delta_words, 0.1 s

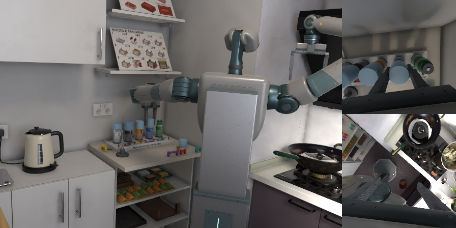R 649 83 1475, 0 100 0, 94 0 -35, 128. L -120 514 2176, 0 100 0, 77 0 64, 59. Base. Camera 651, 1 19 98, 100 -6 0

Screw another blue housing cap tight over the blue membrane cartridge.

R away 1 L right 1 down 4 cw 35 close 14 B500500500
